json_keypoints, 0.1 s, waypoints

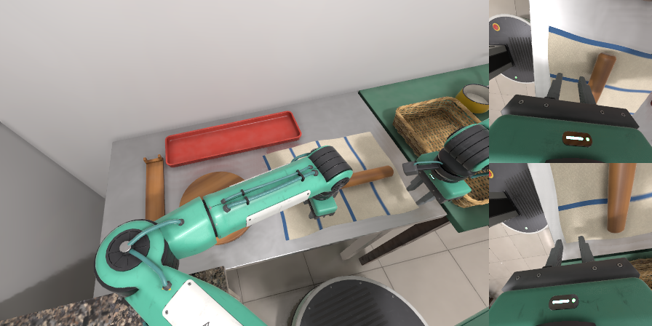R 371 -172 873, 0 -1 -100, 99 -17 0, 32. L 453 102 859, 1 0 -100, 99 -17 1, 32. Camera 274 323 1477, 53 -15 -84, -37 -93 -7
{"right": {"points": [371.6, -171.1, 992.5, 345.3, -167.5, 872.6, 396.6, -176.1, 872.4]}, "left": {"points": [452.3, 102.7, 978.8, 478.7, 97.7, 858.9, 427.2, 106.7, 858.6]}}

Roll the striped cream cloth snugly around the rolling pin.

{"right": {"points": [371.1, -171.3, 957.5, 345.2, -168.1, 837.5, 396.5, -175.9, 837.5]}, "left": {"points": [429.8, 138.1, 953.8, 455.5, 133.9, 833.8, 403.9, 142.2, 833.8]}}
